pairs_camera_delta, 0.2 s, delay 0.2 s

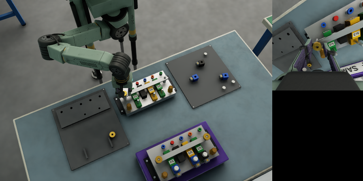R -55 9 1169, 3 45 89, 100 2 -4, 34. Base. Camera 1149, -2 -44 -90

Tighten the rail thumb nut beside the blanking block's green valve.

position x=+0 y=-1 z=+0 rotation rx=-1.1 ry=-24.7 rz=-49.8 | base forward=+0 left=+0 turn_left=+0.0
